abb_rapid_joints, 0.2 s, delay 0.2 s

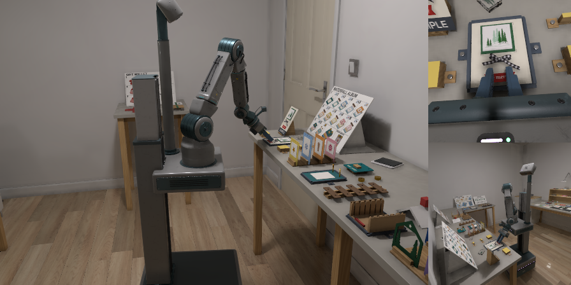R joints -39 29 15 130 69 -38 147, 439 321 25, 68 10 -72, 14 -99 0, 20. Torso joints 453. Base. Camera 90 -1500 564, 3 96 -29, 100 -4 -3
MoveAbsJ [-39.3,29.2,15.5,130.5,69.1,-38.0,146.8], vmax, fine, tool0;
g_MoveTo 20.0;
Set_torso [453.4];
Set_base [0.0,0.0,0.0];

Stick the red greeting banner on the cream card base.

MoveAbsJ [-39.3,28.9,15.5,130.5,69.5,-37.8,146.4], vmax, fine, tool0;
